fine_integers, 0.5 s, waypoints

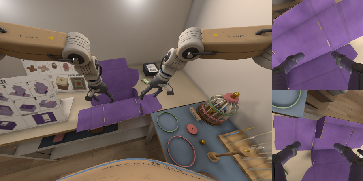R 408 -70 957, -4 34 -94, -43 84 32, 72, tips 0 -45 146, 0 44 147. L 398 183 931, 0 0 -100, 16 99 0, 58, tips 0 38 146, 0 -37 146. Base. Head 0 49. Camera 101 0 1363, 66 0 -75, 0 -100 0
40757,-6982,95664,-6859,29778,5304,7158,0,-4459,14584,0,4359,14688,39768,18344,93115,2494,31298,13,5797,0,3771,14606,0,-3686,14642,0,0,0,0,8508

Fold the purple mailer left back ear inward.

40782,-7084,95624,-6865,29785,5304,7188,0,-4481,14669,0,4389,14689,39805,18241,93116,2491,31299,4,5846,0,3802,14633,0,-3726,14645,-632,279,922,5,8499
